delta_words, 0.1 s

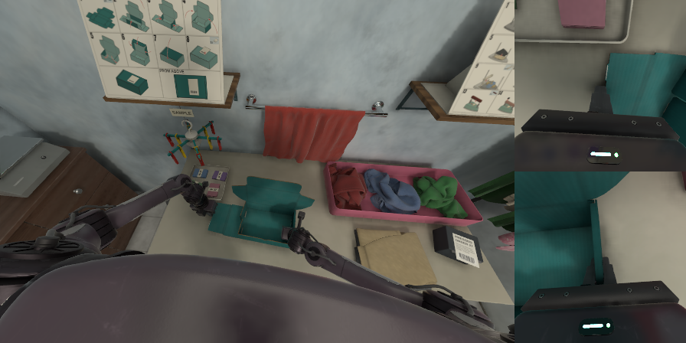R 165 822 234, 9 89 44, 98 0 -19, 9. L -234 831 318, 11 99 -3, 98 -11 -18, 0. Base. Head 10 55. Camera 850, 0 82 57, 100 0 0

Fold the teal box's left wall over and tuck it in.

R left 2 down 1 tipaway 0 close 3 L right 3 up 14 near 1 tipnear 2 tipright 9 E500500
